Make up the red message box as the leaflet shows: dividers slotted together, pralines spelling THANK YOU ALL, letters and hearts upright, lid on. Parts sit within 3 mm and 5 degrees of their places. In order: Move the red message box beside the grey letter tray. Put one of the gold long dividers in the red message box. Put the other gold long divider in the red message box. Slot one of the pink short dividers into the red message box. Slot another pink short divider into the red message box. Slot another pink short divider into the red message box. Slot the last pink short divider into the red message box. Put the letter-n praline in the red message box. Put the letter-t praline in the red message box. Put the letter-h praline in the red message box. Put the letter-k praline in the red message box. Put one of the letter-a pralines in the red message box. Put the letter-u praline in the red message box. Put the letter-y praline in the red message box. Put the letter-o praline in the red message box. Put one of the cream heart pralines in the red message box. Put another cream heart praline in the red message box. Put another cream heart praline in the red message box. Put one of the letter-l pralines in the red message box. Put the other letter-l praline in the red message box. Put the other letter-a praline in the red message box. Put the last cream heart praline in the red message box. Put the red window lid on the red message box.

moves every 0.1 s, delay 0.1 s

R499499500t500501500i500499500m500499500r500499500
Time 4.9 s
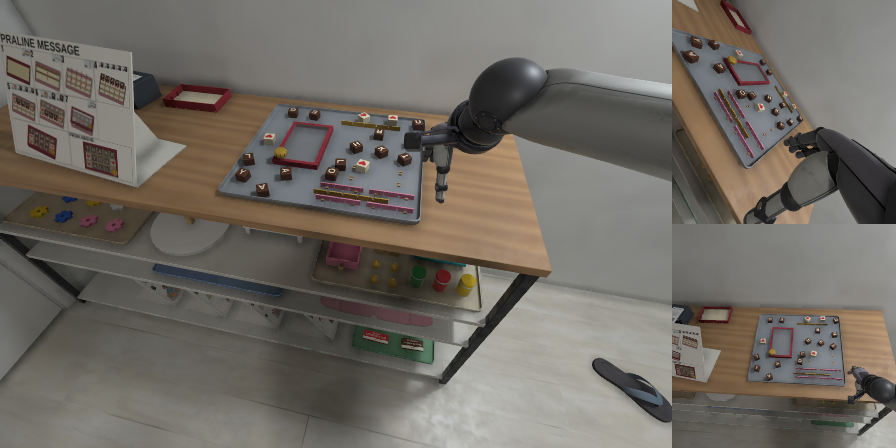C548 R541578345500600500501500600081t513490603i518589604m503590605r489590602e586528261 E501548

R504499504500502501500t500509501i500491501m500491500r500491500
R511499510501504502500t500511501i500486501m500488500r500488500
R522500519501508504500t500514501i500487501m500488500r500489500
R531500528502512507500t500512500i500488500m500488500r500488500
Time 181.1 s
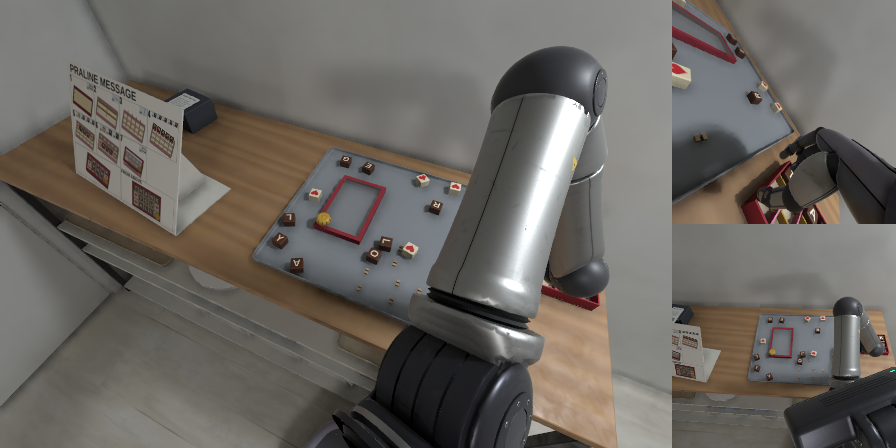C552 R586637337500598520507480598027t512512605i512567606m505536562r492534555e551538316 E454552

R431499512497483500500
R431499512498483500500
R432499512498482500500
R432499512497482500500
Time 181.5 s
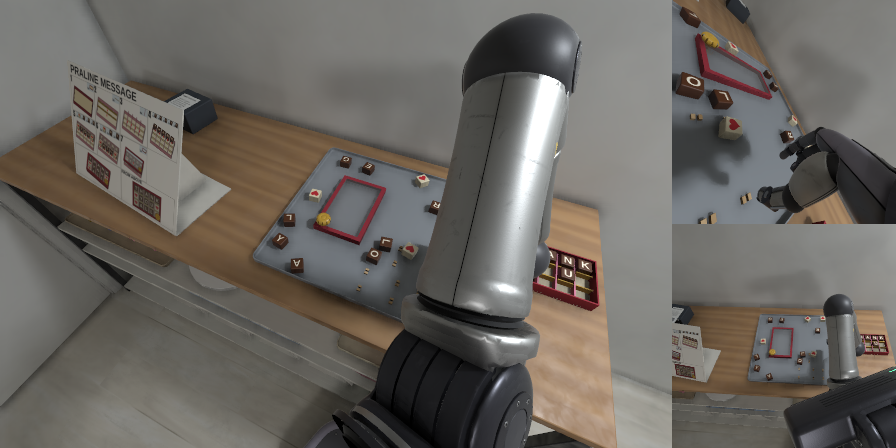C552 R561638342497599516485484598027t512512605i512567606m505536562r492534555e541531315 E454552

R432499512497482499500
R432499512497483499500
R431500510498483499500
R431499509498483499500
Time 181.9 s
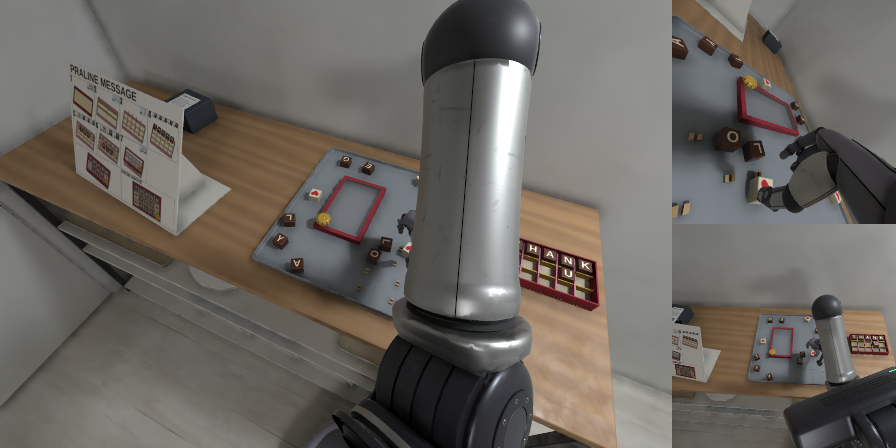C552 R537638346495599512464488592027t512512605i512567606m505536562r492534555e531527314 E454552

R431499508498482499500
R431499508498482499500
R431499508498483499500
R431499507498483499500
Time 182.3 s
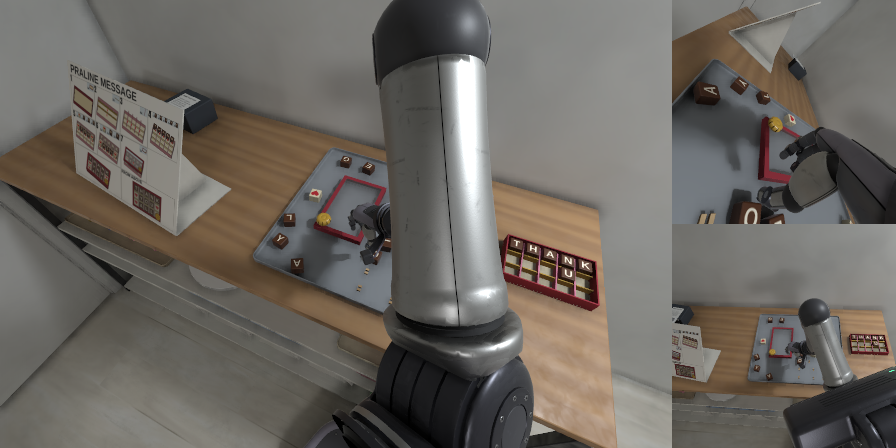C552 R512638350495600508444491582027t512512605i512567606m505536562r492534555e520525312 E454552

R431499507498483499500
R432499507498483498500
R437499506499484498500
R444499505499486499500
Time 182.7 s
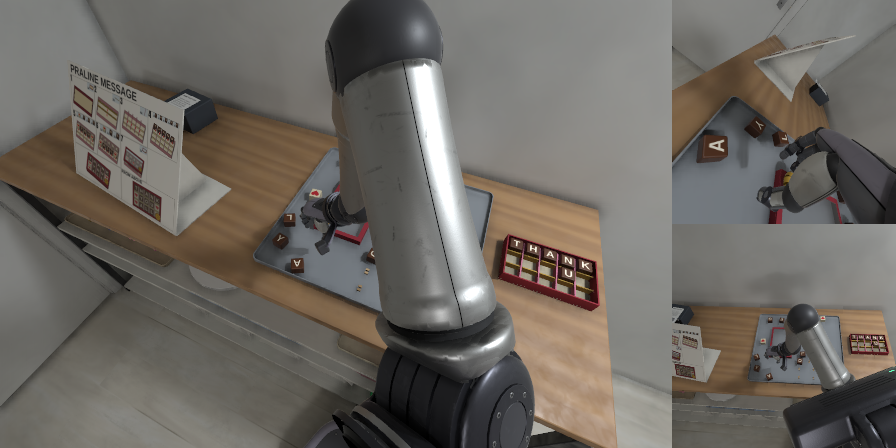C552 R484638353496600504426495567027t512512605i512567606m505536562r492534555e509526311 E454552

R456504504499489499500
R467508503499492500500
R479511502500494500500
R486510501500496500500
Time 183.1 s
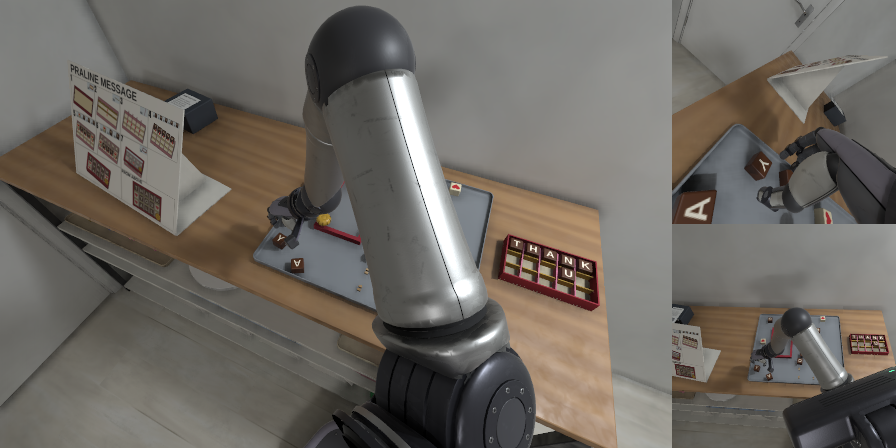C552 R471640354497600502419496558027t512512605i512567606m505536562r492534555e506531313 E454552

R492507500
R495504499
hold
hold
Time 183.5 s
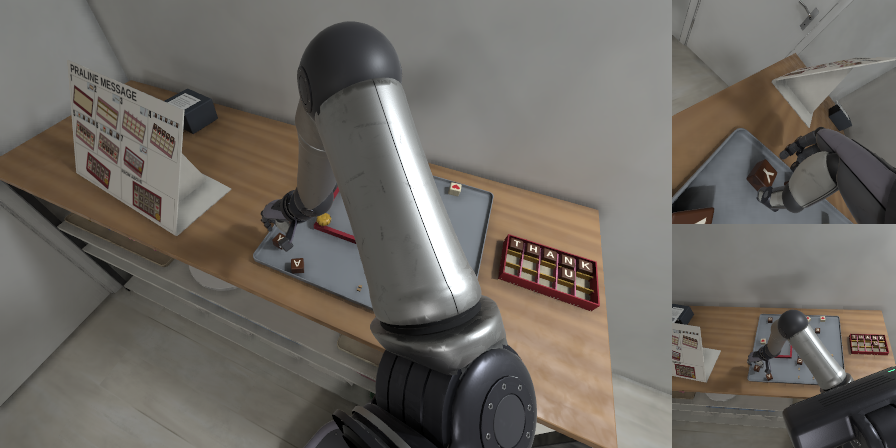C552 R469643354497600502418497557027t512512605i512567606m505536562r492534555e504533314 E454552

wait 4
R500504499t500504500i500495500
R500509498t500505500i500494500
R500510498t500505500i500493500
R500507498t500505500i500492500
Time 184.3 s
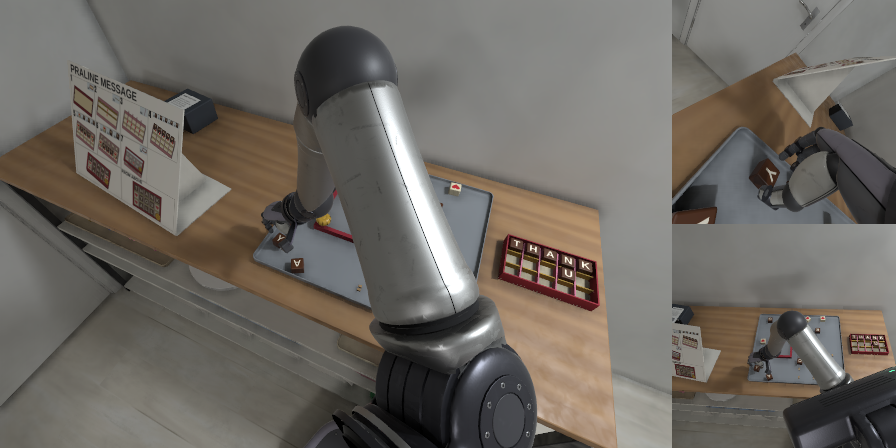C552 R469644354497600502418497557023t512514605i512564606m505536562r492534555e503534315 E454552

Rt500505500i500492500
Rt500505500i500492500
Rt500502500i500495499
Rt500505499i501492498m500500499r500500499
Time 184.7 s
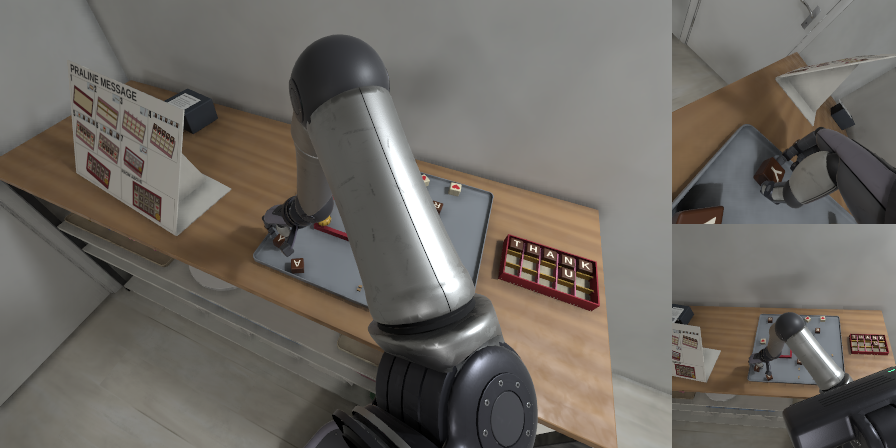C552 R469646354497600502418496557015t512519605i512557606m505536562r492534555e502535315 E454552

R500498499t501506498m500500498r500500497
R499496499m500500497
R499492499t501506499m500500497
R500487499m500500497r500500498
